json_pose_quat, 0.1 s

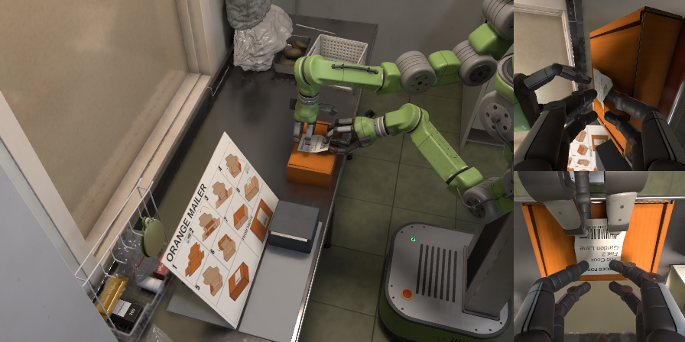R 577 32 906, 5 0 -100, -1 100 0, 28, tips 18 -22 146, 18 22 146, -18 22 147, -18 -22 147. L 499 32 904, 89 9 -45, -45 5 -89, 12, tips 19 17 146, 18 -11 146, -18 -10 146, -18 15 146. Base. Camera 350 1110 1998, 23 -62 -75, -96 -29 -5
{"right": {"position": [0.577, 0.032, 0.906], "rotation": [0.023, -0.007, 1.000, 0.000], "gripper": 0.028, "thumb": [0.018, -0.022, 0.146], "index": [0.018, 0.022, 0.146], "middle": [-0.018, 0.022, 0.147], "ring": [-0.018, -0.022, 0.147]}, "left": {"position": [0.499, 0.032, 0.904], "rotation": [0.408, -0.603, 0.599, -0.332], "gripper": 0.012, "thumb": [0.019, 0.017, 0.146], "index": [0.018, -0.011, 0.146], "middle": [-0.018, -0.010, 0.146], "ring": [-0.018, 0.015, 0.146]}, "base": [0.000, 0.000, 0.000]}

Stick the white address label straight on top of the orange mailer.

{"right": {"position": [0.571, 0.032, 0.890], "ring": [-0.018, -0.021, 0.147]}, "left": {"position": [0.499, 0.033, 0.905], "rotation": [0.408, -0.596, 0.604, -0.336], "gripper": 0.011, "index": [0.018, -0.010, 0.146]}}
